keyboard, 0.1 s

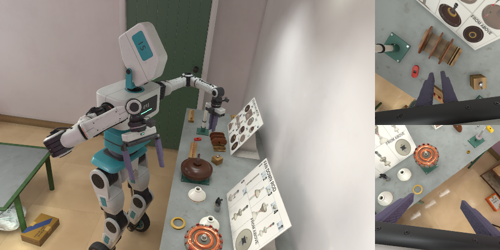R -80 704 876, 28 91 -30, -77 2 -64, 128. L 263 886 1590, 0 100 0, 66 0 -75, 18. Base. Camera 1024, 5 48 87, 99 -11 0

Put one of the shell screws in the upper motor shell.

B -1 0 1.2
